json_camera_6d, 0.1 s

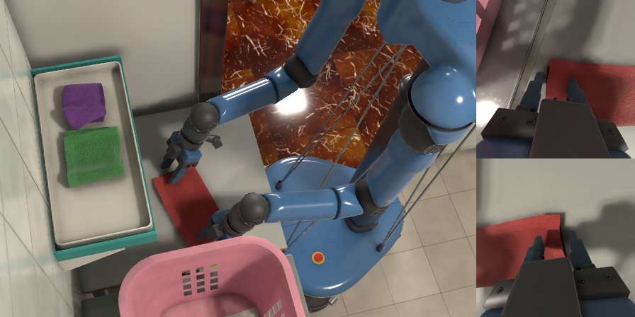R -189 38 1790, -45 65 61, -49 -75 44, 44. L -84 230 1703, -54 48 69, -39 -87 30, 44. Base. Camera 2514, 6 -44 -90
{"right": {"position": [-0.189, 0.038, 1.790], "rotation": [-0.743, 0.106, -0.661, -0.494, -0.753, 0.435], "gripper": 0.044}, "left": {"position": [-0.084, 0.230, 1.703], "rotation": [-0.745, 0.105, -0.658, -0.390, -0.869, 0.304], "gripper": 0.044}, "base": [0.000, 0.000, 0.000]}

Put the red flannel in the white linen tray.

{"right": {"position": [-0.190, 0.043, 1.801], "rotation": [-0.742, 0.103, -0.663, -0.493, -0.753, 0.435], "gripper": 0.044}, "left": {"position": [-0.085, 0.236, 1.715], "rotation": [-0.744, 0.101, -0.661, -0.388, -0.870, 0.304], "gripper": 0.043}, "base": [0.000, 0.000, 0.000]}
